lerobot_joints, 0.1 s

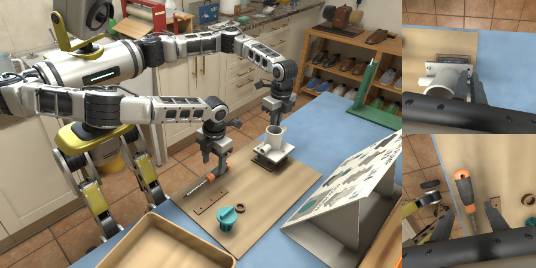R joints 96 -22 -111 55 -72 74 -16, 415 168 871, 0 0 -100, 100 0 0, 59. L joints 94 68 -97 85 92 -87 7, 460 428 919, 0 0 -100, 17 99 0, 8. Torso joints 380. Base. Camera 881 -318 1494, -59 55 -60, 69 73 -1
{"right_j1.pos": 95.5, "right_j2.pos": -21.8, "right_j3.pos": -111.1, "right_j4.pos": 55.5, "right_j5.pos": -72.0, "right_j6.pos": 74.1, "right_j7.pos": -16.2, "right_grip.pos": 54, "left_j1.pos": 94.5, "left_j2.pos": 68.0, "left_j3.pos": -97.1, "left_j4.pos": 84.8, "left_j5.pos": 92.0, "left_j6.pos": -87.4, "left_j7.pos": 7.0, "left_grip.pos": 7, "t1.pos": 380.0, "forward.pos": 0.0, "left.pos": 0.0, "turn_left.pos": 0.0}

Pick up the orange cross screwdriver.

{"right_j1.pos": 94.4, "right_j2.pos": -22.1, "right_j3.pos": -111.8, "right_j4.pos": 54.9, "right_j5.pos": -72.5, "right_j6.pos": 73.4, "right_j7.pos": -16.3, "right_grip.pos": 54, "left_j1.pos": 93.3, "left_j2.pos": 68.0, "left_j3.pos": -97.3, "left_j4.pos": 84.7, "left_j5.pos": 91.6, "left_j6.pos": -86.1, "left_j7.pos": 7.0, "left_grip.pos": 0, "t1.pos": 379.9, "forward.pos": 0.0, "left.pos": 0.0, "turn_left.pos": 0.0}
